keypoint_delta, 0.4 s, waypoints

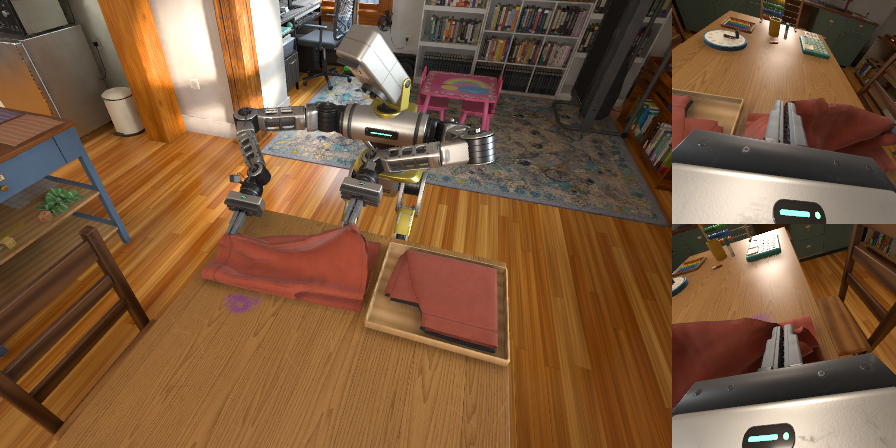R -307 725 802, -30 39 -87, -95 0 32, 4. L 37 637 752, -36 33 -87, -92 0 38, 4. Base. Camera 840, 0 66 75, 100 0 0

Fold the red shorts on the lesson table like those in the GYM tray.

R503523518492459488500459485 L514554541502460487494461491 B501500500
